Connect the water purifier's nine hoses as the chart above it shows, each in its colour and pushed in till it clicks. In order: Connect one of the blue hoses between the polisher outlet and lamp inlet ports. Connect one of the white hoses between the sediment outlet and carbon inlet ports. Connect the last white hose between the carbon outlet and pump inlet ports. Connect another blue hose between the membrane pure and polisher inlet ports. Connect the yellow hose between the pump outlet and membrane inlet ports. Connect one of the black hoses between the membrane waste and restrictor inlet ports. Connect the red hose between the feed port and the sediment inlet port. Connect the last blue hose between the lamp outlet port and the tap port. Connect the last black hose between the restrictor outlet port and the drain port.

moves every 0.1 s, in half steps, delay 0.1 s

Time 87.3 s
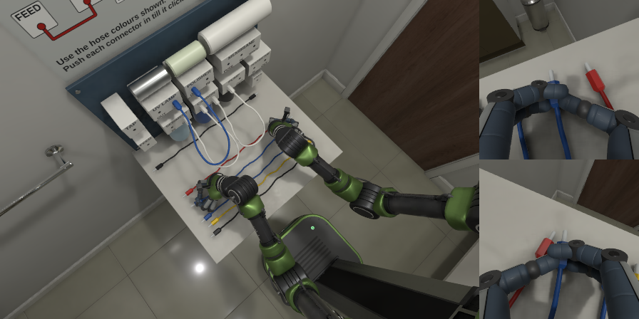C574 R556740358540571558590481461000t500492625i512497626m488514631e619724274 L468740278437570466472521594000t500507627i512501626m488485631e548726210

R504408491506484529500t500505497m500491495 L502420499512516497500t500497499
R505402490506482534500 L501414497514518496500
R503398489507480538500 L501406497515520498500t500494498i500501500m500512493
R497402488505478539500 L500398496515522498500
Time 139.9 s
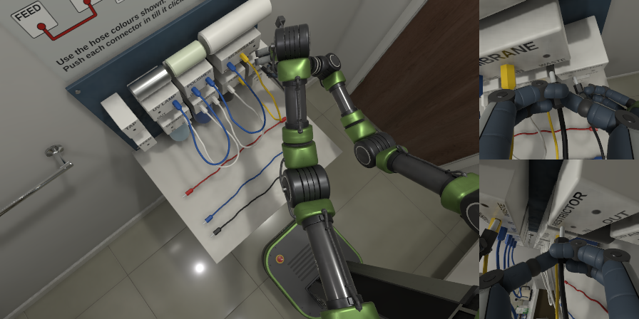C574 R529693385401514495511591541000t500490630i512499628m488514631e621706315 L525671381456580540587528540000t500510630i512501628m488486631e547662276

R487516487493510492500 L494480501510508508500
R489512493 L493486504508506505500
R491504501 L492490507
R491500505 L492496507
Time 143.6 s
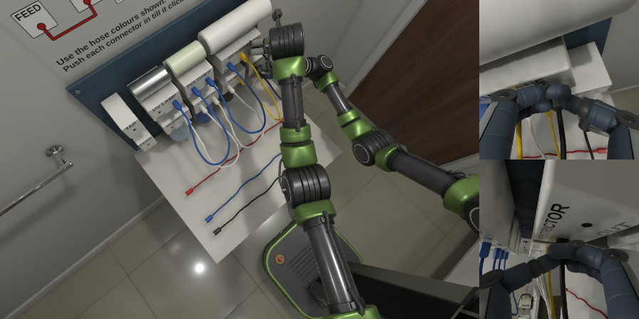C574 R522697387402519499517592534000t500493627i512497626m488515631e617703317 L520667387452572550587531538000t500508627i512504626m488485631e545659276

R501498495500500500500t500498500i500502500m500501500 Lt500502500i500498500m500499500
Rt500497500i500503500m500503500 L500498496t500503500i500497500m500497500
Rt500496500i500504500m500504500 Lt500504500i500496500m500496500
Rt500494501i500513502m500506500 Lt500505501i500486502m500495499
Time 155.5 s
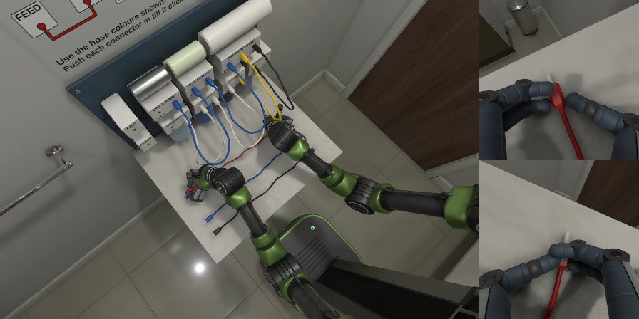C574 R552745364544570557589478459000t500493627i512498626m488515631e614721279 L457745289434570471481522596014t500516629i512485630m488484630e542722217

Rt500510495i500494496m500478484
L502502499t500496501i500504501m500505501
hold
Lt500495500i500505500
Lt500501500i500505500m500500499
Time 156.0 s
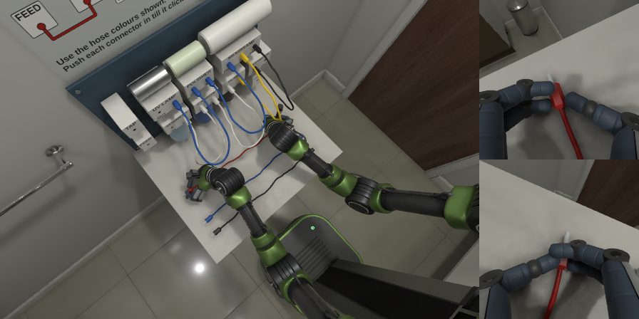C574 R552745364544570557589478459000t500492627i512498627m488515631e614721279 L457745289434570471481522596012t500515630i512487631m488485631e542722217

Li500505499m500500499
Li500505500
L501504497t500498499i500501500m500501500
Lt500490494i500504497m500506497
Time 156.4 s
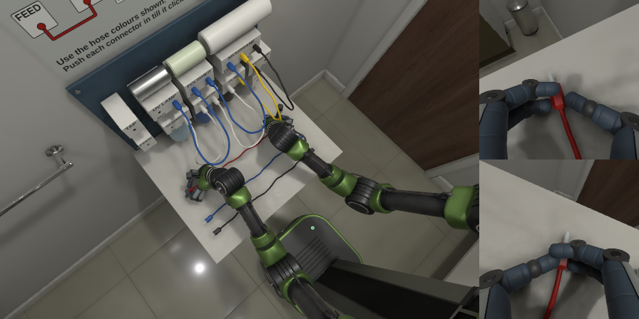C574 R552745364544570557589478459000t500492627i512498627m488515631e614721279 L457745289434570471481522596009t500515630i512492630m488485630e542722217

Lt500484489i500508494m500512494
Rt500510496m500477483 Lt500482487i500512492m500515492
Lt500486490i500508495
Lt500489494i500506498m500517491
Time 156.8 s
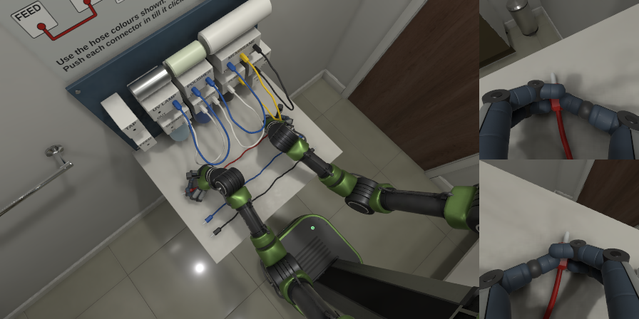C574 R552745364544570557589478459000t500492627i512498627m488515631e614721279 L457745289434570471481522596000t500508625i512499625m488485630e542722217

Lm500518490
hold
Lt500489494i500505497m500519489
hold
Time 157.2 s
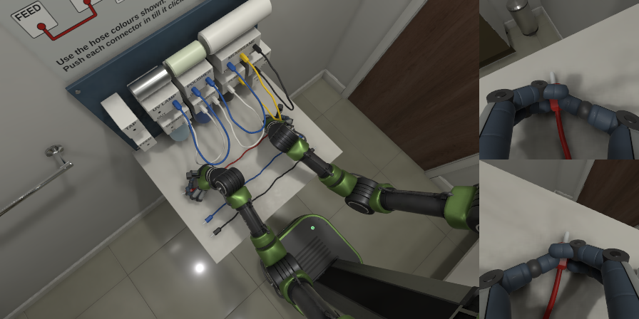C574 R552745364544570557589478459000t500492628i512498627m488515631e614721279 L457745289434570471481522596000t500507625i512501626m488485631e542722217

R502500499 L502498499
R501494497 L503492498
R501486497502500499500 L508478498502500499500
R501480495504498500500t500508497i500495496m500478482 L513464495504500500500t500490496i500504498
R504480495507496500500t500505500i500498498m500481485 L524450490511502498500t500494499i500501500m500516491
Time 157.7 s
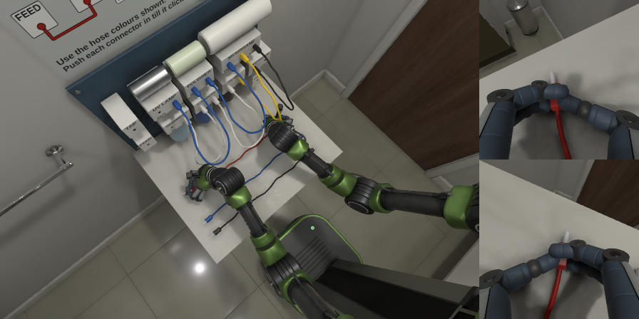C574 R552745364544570557589478459000t500492628i512498627m488515631e614721279 L458744289435570471481522596000t500507626i512501626m488485631e542722217

R508488493509494499500t500503501i500501500m500484490 L533440485516502495500t500498501i500499501m500513492
R510500494513490499500t500503500m500485491 L545432478522504494500i500499501
R515512493516488500500 L552426471528504492500t500495498i500501499m500514490
R512508481517482506500t500505497 L555430463534508494500t500493496i500503498m500516490
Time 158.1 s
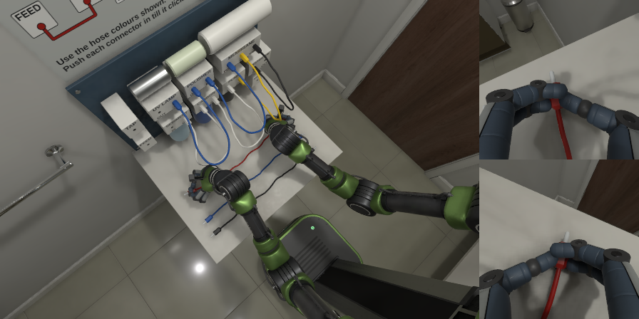C574 R552742363542567561590479461000t500490630i512499628m488515631e616722277 L462736288435573477482515597000t500509628i512500627m488485632e544724214

R508492463517476513500 L550434456536512494500t500491495i500504497m500517489
R503468442514470520500 L541444452536518497500t500489493i500505496m500518487
R497450429513468525500 L530454454531522500500t500488492i500506495m500519486
R491438424508468528500t500506497i500499499m500485490 L520466455527524502500m500520485
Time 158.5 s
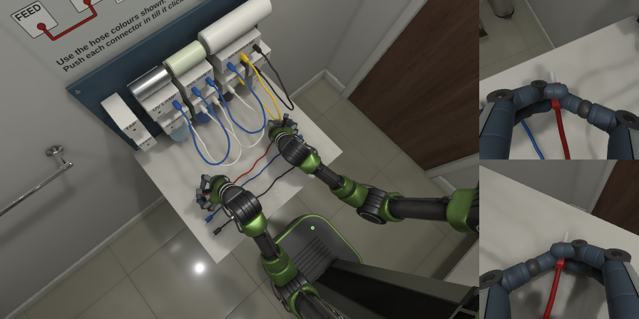C574 R554742358528562573595489472000t500490630i512499628m488514631e627726269 L472723280437578500491492599000t500508628i512501627m488485631e550727203

R488432421504468530500t500508496i500497498m500484489 L512474458525524503500t500488494i500506496m500521485
R486428418500468531500t500510494i500496497m500483488 L507480461524524504500i500506496
R484424416498468532500t500512493i500495496m500482487 L502484461523526503500
R480422412495468531500t500513492i500494496m500480486 L498486462523528503500
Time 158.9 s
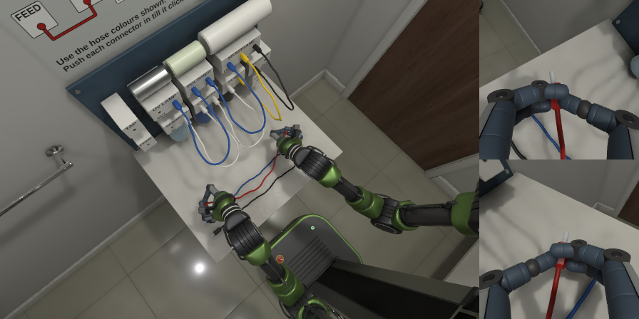C574 R551730344501562578599508492000t500490630i512499627m488514631e639729261 L475717273438575522506476597000t500507627i512501626m488485632e557729192

R473424409492468530500t500514491i500493495m500479485 L492486460523528503500i500507496m500522484
R459434405491466524500 L486486462524530502500
R447444404490466518500t500513492m500478484 L477484462526532501500
R432462406489464509500t500513494 L467480464527532498500
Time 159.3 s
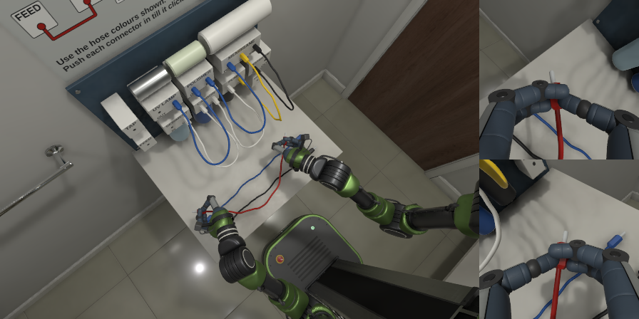C574 R546718329477563574597524509000t500492628i512498627m488514631e645729258 L474715268442570541521465591000t500507627i512502627m488485632e562729186

R420476410489464502500 L459478466527532498500t500488494m500523483
R412494415492466495500 L452478471524530497500
R405508419494466490500 L447478474523528496500
R400522427497468483500 L444478477520526495500
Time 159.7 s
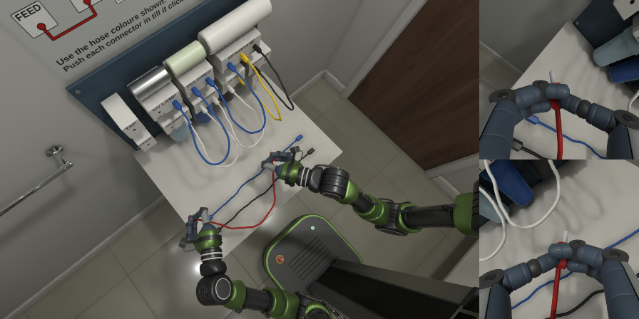C574 R531711311458566562591530530000t500492628i512498627m488515632e638729260 L467711261454561565540449576000t500507627i512502627m488485632e557729188

R397532434501468478500 L441478479519524493500
R397540441504470476500i500493495m500477482 L439478483516524492500
R397546445505472474500 L437478484515522493500
R397552450507472473500 L437480489515520493500t500489495m500524482
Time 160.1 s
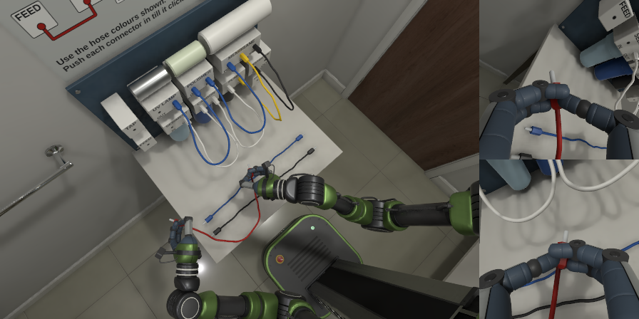C574 R515716299455571555587520546000t500492628i512498627m488515632e624726262 L458708258466554577548440564000t500507628i512502627m488485632e542727190

R396554455510472473500 L438480490513518495500
R395554458511472472500 L439480495512518493500
R393552462513474471500 L438478498512518493500
R391546465515474470500 L439478507514520492500
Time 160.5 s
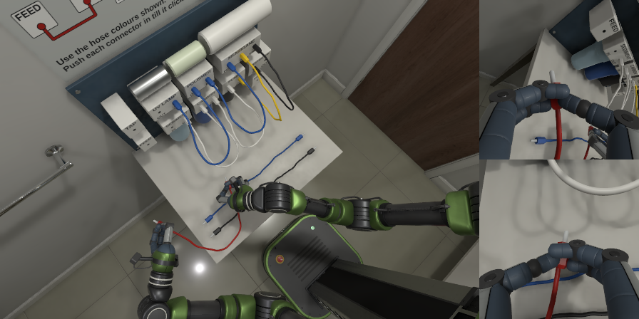C574 R493727289459576551578500562000t500492628i512497627m488515632e607721262 L444704256480548586553432550000t500507628i512502627m488485632e526722191

R389538474516472472500 L440478513514522492500m500524481
R388520488516472472500 L447476532514524489500
R390498508517472474500 L456476555514526489500
R408464534514478477500 L475478578514524489500
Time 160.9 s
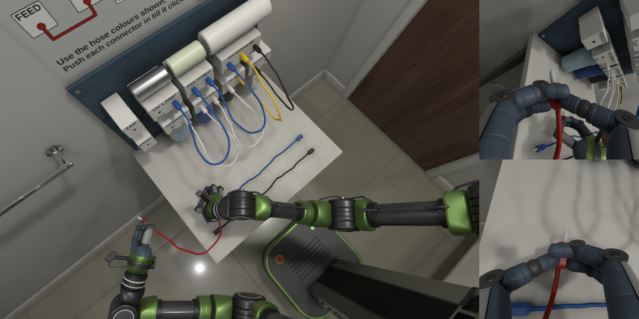C574 R475735284465578552567482572000t500492628i512497627m488515632e587708262 L434701258493542591555426538000t500507628i512502627m488485632e510714192

R437434559509484483500 L498482594511522491500
R468410575 L519488601509516495500
R493400581496496498500t500510496i500495496m500478482 L535490600505512497500t500490496m500524480
R506398583496500500500t500506499i500497498m500480485 L540494597504510500500
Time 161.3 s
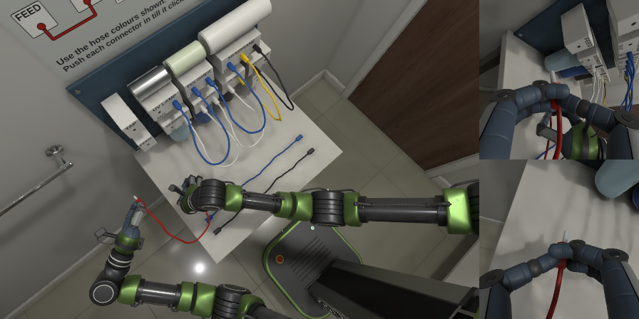C574 R459728291469578555554467577000t500492628i512497627m488515632e571691266 L430698272510534594554419523000t500507628i512502627m488485632e500705200

R509398585494502501500t500503500i500500499m500484489 L539496596503508498500
R507402585i500501500m500484490 L533498594503508498500
R503406587496504500500 L529496595503506498500
R501418579496504500500t500505498i500499499m500485490 L524496586504506500500
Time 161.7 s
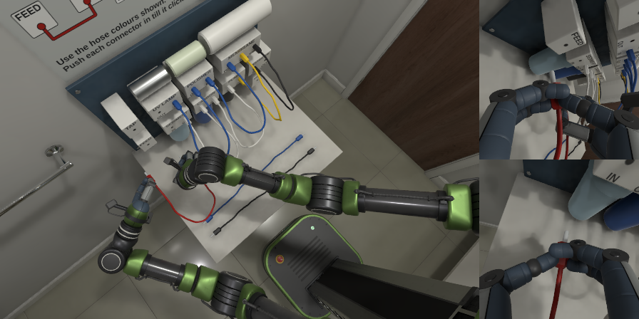C574 R459708308469579552554470579000t500491630i512498628m488514632e567683275 L437697292517531594554418517000t500507628i512502627m488485632e500703208

R497430569 L516496577504504500500
R495450554 L507496559502504499500
R491468540 L500496542m500524479
R494484525 L498496524
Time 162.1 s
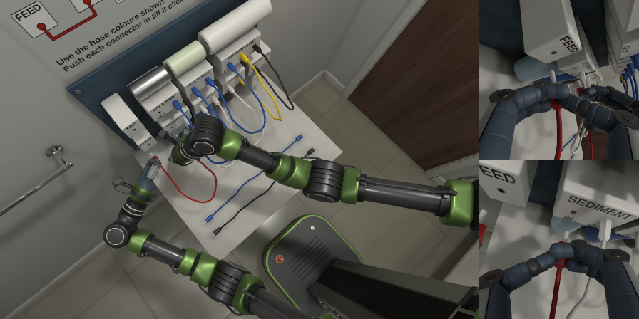C574 R458696321469581551555472578000t500490630i512499628m488514632e563673283 L440697307521528594554417513000t500507628i512502627m488485632e498699216

L500496512
R502494503
hold
hold
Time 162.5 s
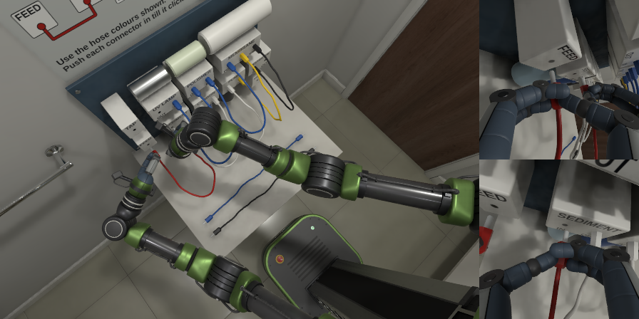C574 R456694324469581551555472578000t500490630i512499628m488514632e562669284 L439696310521528594554417513000t500508628i512502627m488485632e496696218

hold
Lt500490497m500525478
hold
L506498499
R506498499
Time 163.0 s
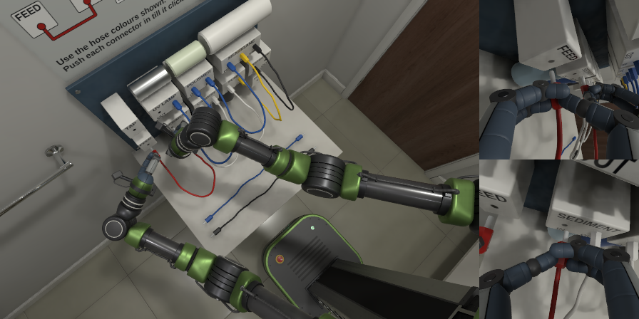C574 R456694324469580551555472578000t500490630i512499628m488514632e562669284 L439697310521528594554417513000t500508629i512502628m488485632e497696218

hold
hold
hold
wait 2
R503506501 L503496501501500502500
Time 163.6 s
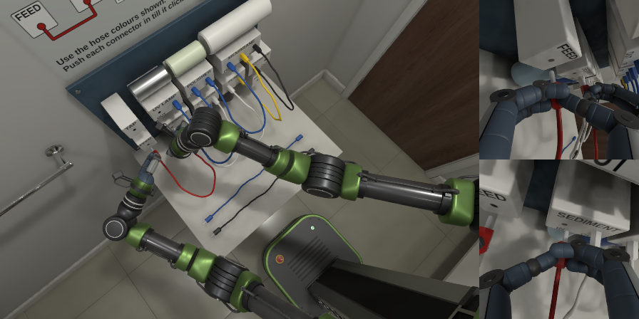C574 R457694324469581551555472578000t500490630i512499628m488514632e562670284 L439697310521528594554417513000t500508629i512502628m488485632e497697218

R501514502498498501500 L501494502
R500518504 L498494504503500501500
R499516505500496500500 L497494507503500501500
R497510507 L496496509
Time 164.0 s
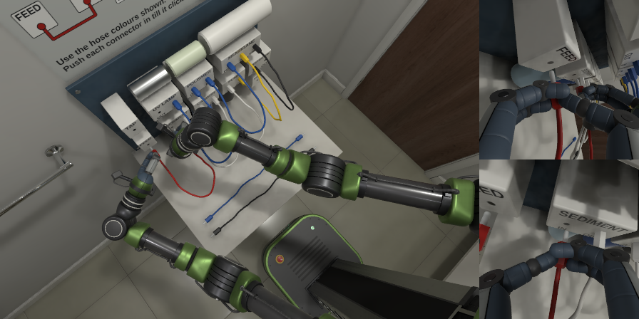C574 R456696325469581550555472579000t500490630i512499628m488514632e563670285 L439696311521527594554417512000t500508629i512502628m488485632e496696218

R496504509 L496496509
R496498509 L497496507
R498498508 L499496505
R499496505 L499496505
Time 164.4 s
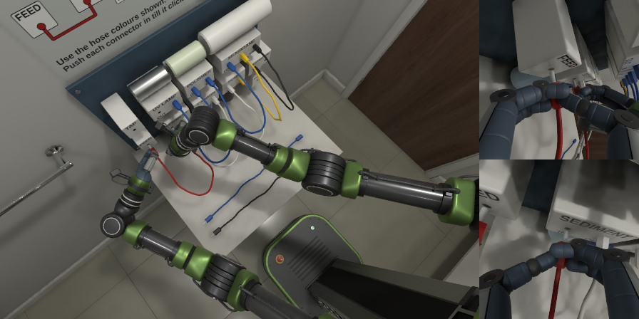C574 R455698327469581550554472579000t500490630i512499628m488514632e562668286 L437696312521527594555417512000t500508629i512502628m488485632e495693219

R499496505 L500496507
R500496507 L498498508
R498498508t500508496i500498498m500483489 L498500508
R498500508t500510494i500496497m500482488
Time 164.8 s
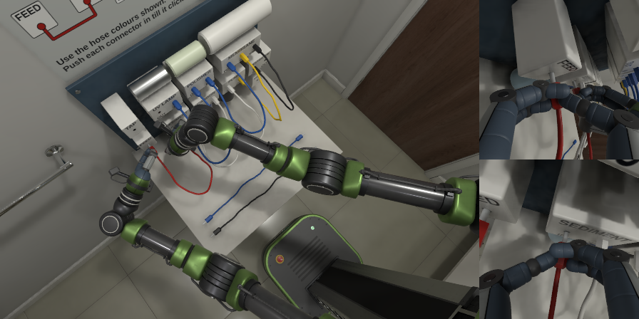C574 R454697327469581550554472579000t500490630i512499628m488514631e562666286 L437696313521527594555417512000t500508629i512502628m488485632e493691220

Rt500512493i500495496m500481487
Rt500513492i500494496m500480486
Rt500514491i500493495m500479485
Rt500515491m500478485
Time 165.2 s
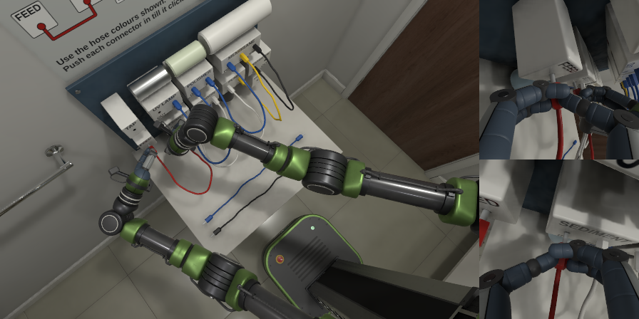C574 R454697327469581550554472579000t500491629i512498627m488514631e561665286 L436696314521527594555417512000t500508629i512502628m488485632e493690221

hold
Rt500514492m500478484
hold
hold
hold
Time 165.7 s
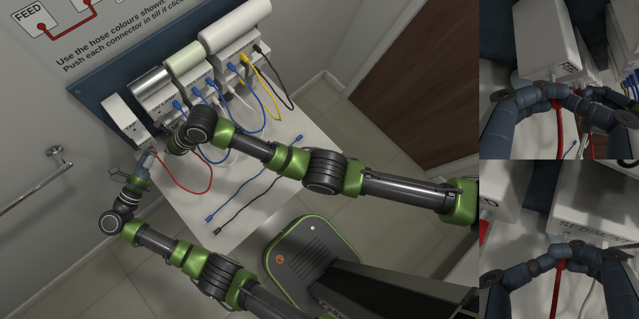C574 R454697327469581550554472579000t500492629i512497627m488514631e561665286 L436696314521527594555417512000t500508629i512502628m488485632e493690221

R504498500500500500500
R509498495
R510498494
R510498494t500512494i500495496
R508498498t500507497i500497498m500481486
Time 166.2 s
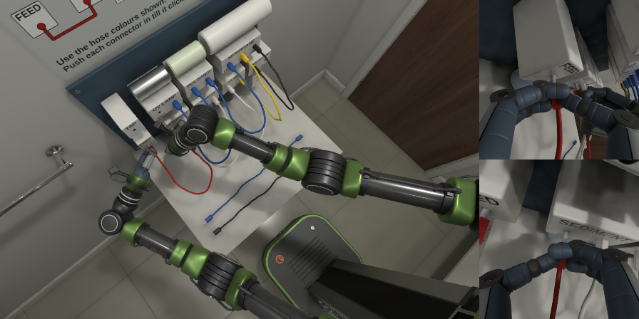C574 R454697327469581550554472579000t500492628i512497627m488514631e562666286 L436696314521527594555417512000t500508629i512502628m488485632e493690221

R504498502t500504500i500500499m500484489
R500498504t500503499i500501500m500485490
R499498505t500504499
R499498505
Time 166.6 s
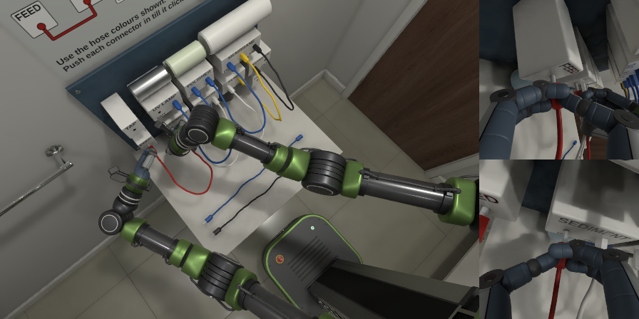C574 R455697327469581550554472579000t500491629i512497627m488514631e562666286 L436696314521527594555417512000t500508629i512502628m488485632e493690221

R500498507
R500498507
R500498507
R500498507t500506497i500499499m500485490
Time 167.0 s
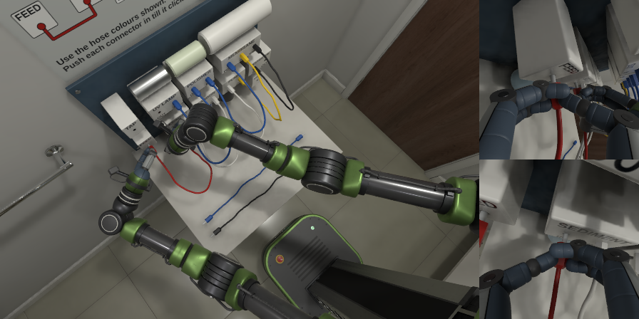C574 R454697328469581550554472579000t500491630i512498628m488514631e561664287 L436696314521527594555417512000t500508629i512502628m488485632e493690221

Rt500508496i500497498m500483489
Rt500510495i500496497m500482488
R502500503501500502500t500512493i500495496m500481486
Rt500513492i500494495m500479485
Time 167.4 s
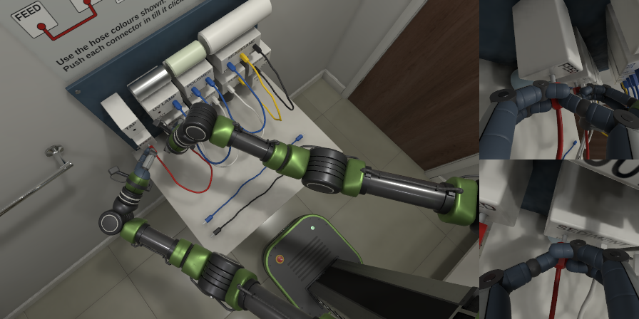C574 R453697328469581550554472579000t500491630i512498628m488514631e561663287 L436696314521527594555417512000t500508629i512502628m488485632e493690221

Rt500515490i500493494m500478484
Rt500514491i500493495
Rt500514492
Rt500513493
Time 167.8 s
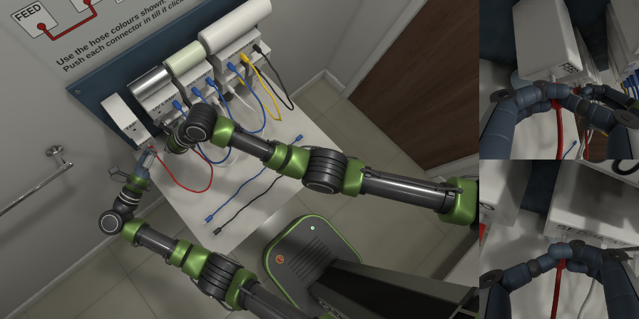C574 R454697328469581550554472579000t500492628i512497627m488514631e561664287 L436696314521527594555417512000t500508629i512502628m488485632e493690221

R499496503501500502500
R498498504507498508500 L500498504501496502500
R497498507514498512500 L500498507502492503500
R496498509518498515500 L497500511502490503500
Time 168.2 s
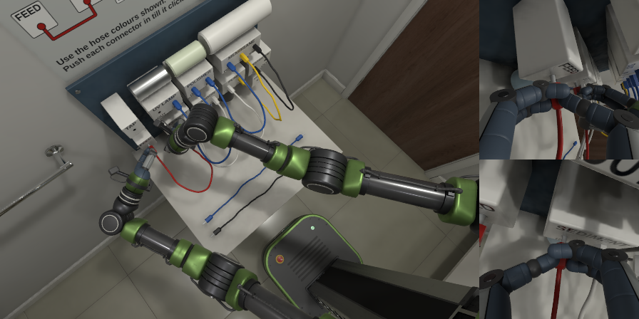C574 R453697329467579552554471579000t500492628i512497627m488514631e561665287 L436696314520527594555417512000t500508629i512502628m488485632e493691221

R495498510519496516500 L494500513504490502500
R495496510519496516500 L496500512504490502500
R493496511516498516500 L495498510504490502500
R489496513515498514500 L492498514504488502500
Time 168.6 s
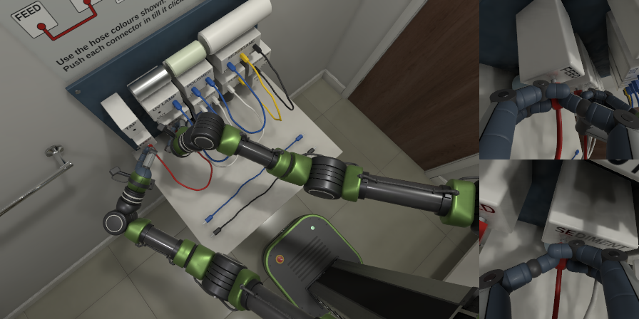C574 R453698330460571558555468577000t500492628i512497627m488514631e564673285 L435696315515526596555418514000t500508629i512502628m488485632e495693220

R489496516514498512500 L489498516504486502500
R486496520511498510500 L487498517502488503500
R486496520507498508500t500517487m500481490 L487498517502492503500t500483486i500506494m500519490
R488496519 L490498515
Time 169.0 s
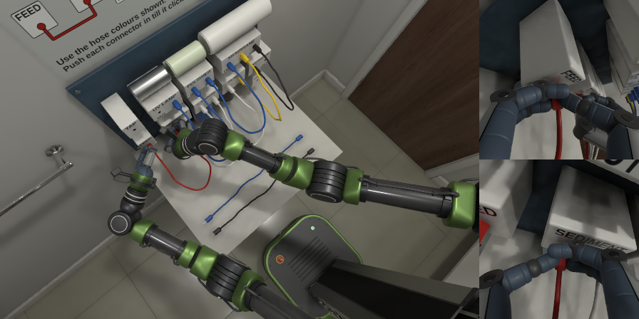C574 R452697330456564563557466575000t500492628i512497627m488515631e566678283 L435696316507524597555418516000t500508629i512503628m488485631e497696220

hold
hold
hold
hold
R498496508501500502500t500508495i500497498m500489496 L499500505t500492495i500503498m500511496
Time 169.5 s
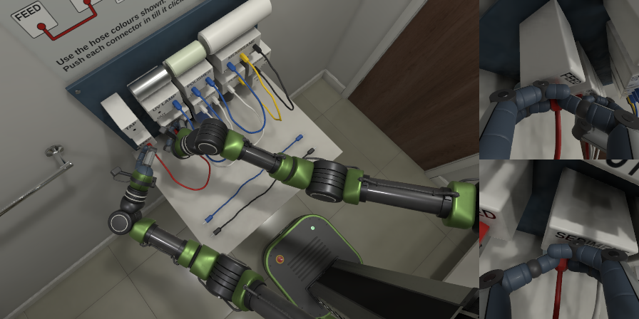C574 R451697331455563564557466574000t500492628i512497626m488515632e566677283 L434696317507524597555418517000t500507627i512503627m488484632e497696220

R503498501500500500500t500500501i500499500m500499500 L503498501500500500500t500500501i500501500m500501500
R505498497t500498500i500502500m500501500 L506498499t500502500i500499500m500499500
Rt500497500i500503500m500503500 L506498499t500503500i500497500m500497500
Rt500496500i500504500m500504500 Lt500503500i500496500m500496500
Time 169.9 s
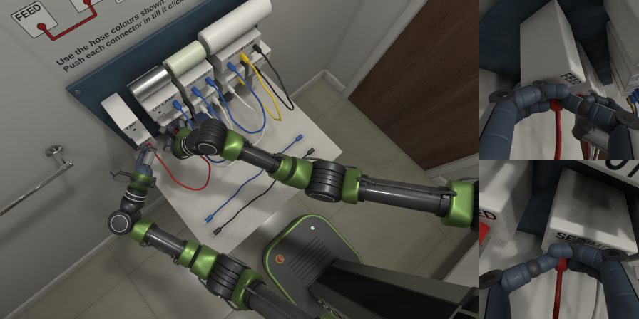C574 R451697331455563564557466574000t500491628i512497627m488516632e566678283 L434696316506524597555418517000t500508628i512502627m488484632e498697220

Rt500494500i500511501m500506499 Lt500506500i500488501m500494499
Rt500495501i500513503m500503499 Lt500508502i500483503m500497499
R505496497500500500500t500495501i500513503m500499499 Lt500508502i500481503m500501499
Rt500498502i500509503m500495500 Lt500503502i500483504m500505500
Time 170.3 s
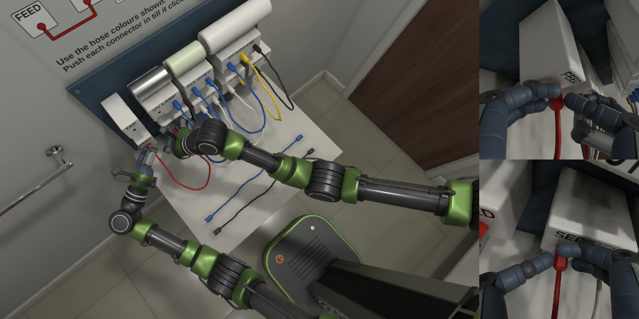C574 R451697331455563564557466574011t500486628i512506628m488521631e567679283 L435696317507524597555418517011t500514628i512493627m488479631e498698220

Rt500499501 Lt500500501i500492503m500505500
R503498501i500503501m500496500 Li500497502m500504500
R507496496 L503498493i500499503
R512492488 L507496484
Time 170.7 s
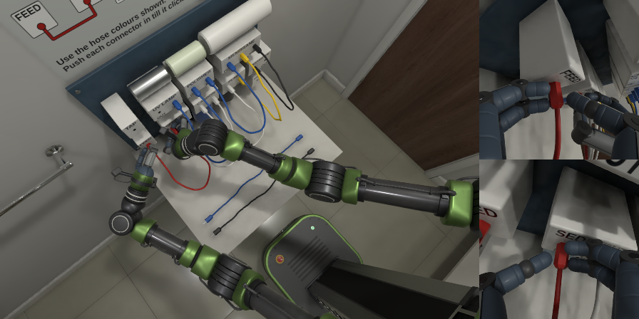C574 R452697330455563564557465574015t500484629i512515630m488516631e567679283 L435696316506524597555418517017t500517630i512482630m488483631e499698219

R521482473m500499499 L507490465i500500502m500502499
R530472461 L509484445i500503500
R518468452498502504500 L503474424497498502500i500503499
R489470446495502510500 L494460408493494504500i500503499
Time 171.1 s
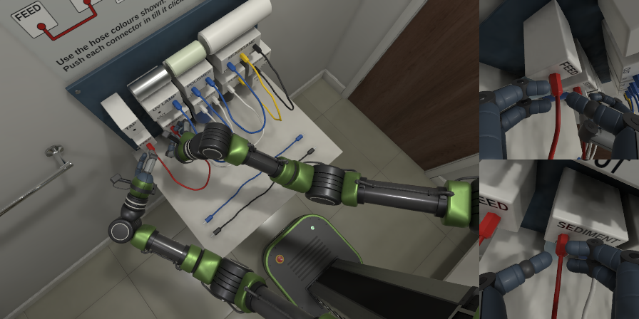C574 R455694326455563563557466575015t500484629i512515631m488515630e568683281 L435695309506524597555419517016t500517630i512482632m488485631e500701216

R454478446492504514500 L481448399490490506500
R426484451490504518500 L474440394487488505500
R415490451489506521500 L470436392484486508500
R412492450488508523500 L472436391482484509500
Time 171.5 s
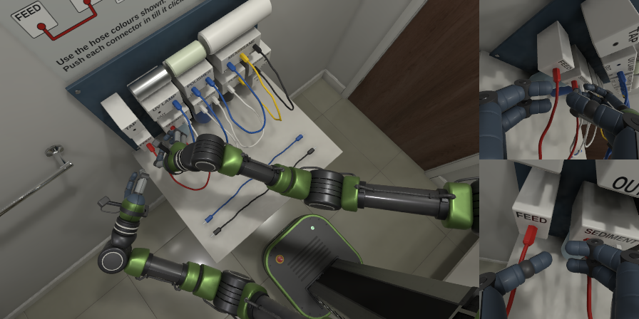C574 R445691316451562561562475575015t500484629i512515631m488515630e565679277 L431686291499531595557422526015t500517630i512484631m488485630e501705208

R438494444490512522500 L484446395480480510500
R483498438491518520500 L505464404477474512500
R534502433493522516500 L527488421475470513500
R578504436495528510500 L544508441475470513500
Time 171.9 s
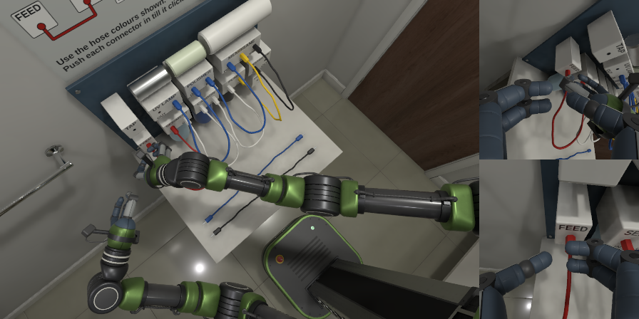C574 R436690306449560562571487570015t500484629i512515631m488515630e560672272 L428678272484543589557430544015t500517630i512484631m488485630e501707200

R607504445496528505500 L555524463477474512500
R620506451497528499500 L557534478478476511500
R624508458498528497500 L557540487480478510500
R623508461499528494500 L556544492482480509500
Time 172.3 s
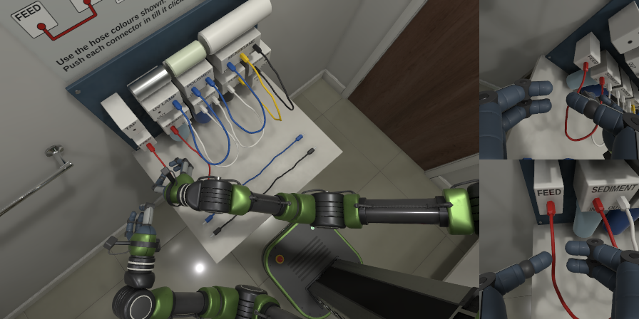C574 R454691296458560568581491558015t500484629i512515631m488515630e570690264 L437683265466554577552442563015t500517630i512484631m488485630e512715197

R624508463499528494500 L558544495483482506500
R627506466499526494500 L557544498484482505500
R628508468499526494500 L559544502484482505500
R628508472498526492500 L558546503484482505500
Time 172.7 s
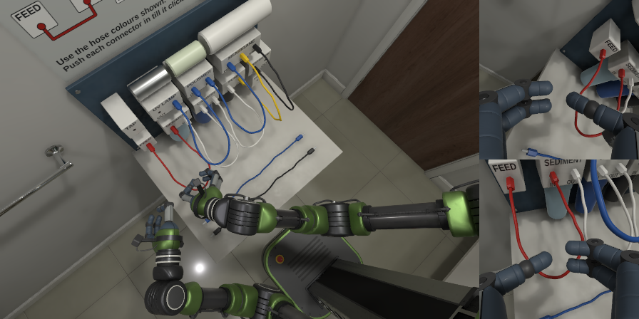C574 R477693289471562573589490544015t500484629i512515631m488515630e580702258 L446692264455560567546451574015t500517630i512484631m488485630e526722196

R627512475498526492500 L559546504484482505500
R628514479498528492500 L559548504483480506500
R629518485498528492500 L560550503481480504500
R629520490496530493500 L561552505480480505500
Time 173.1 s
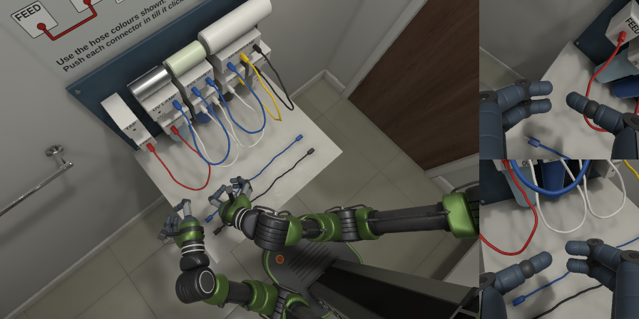C574 R497695285483564575594488532015t500484629i512515631m488515630e590711254 L455700265447564556539460583015t500517630i512484631m488485630e540726195

R627526501495530491500 L560554506479478503500
R625532509495532491500 L559554509477476504500
R619538524496534493500 L557556510476474503500
R612544538496534493500 L556556511476474503500
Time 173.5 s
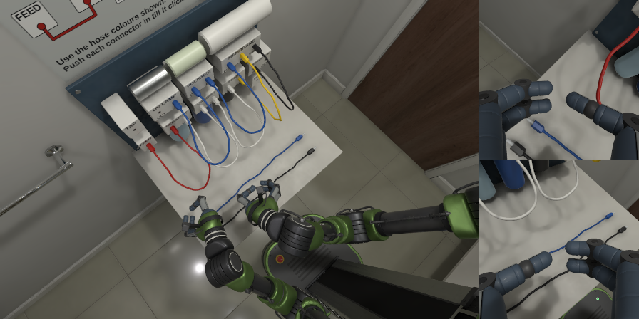C574 R522700285501567574598484513015t500484629i512515631m488515630e601718253 L466711266438569536526474593015t500517630i512484631m488485630e553729192

R600552557496534493500 L551554511474474504500
R585560572497534495500 L547550512474474504500
R569564587498532497500 L539546514474476504500
R553566596498530497500 L533542515475476501500
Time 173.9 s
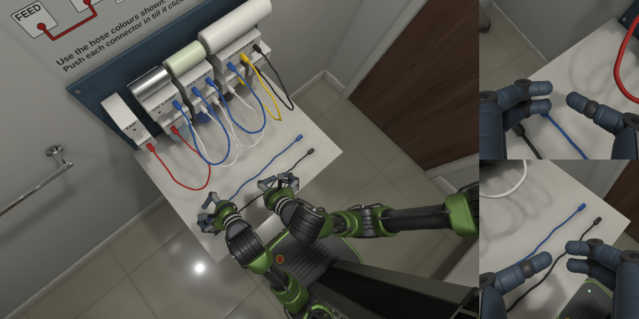C574 R540710296518569571598482493015t500484629i512515631m488515630e612723256 L475721267432572514510490599015t500517630i512484631m488485630e560729188

R543566603498528497500 L527538514477476500500
R537566604497528499500 L525538515477476500500
R539566603497528499500 L525538515477476500500
R541566604497528499500 L525538515477476500500
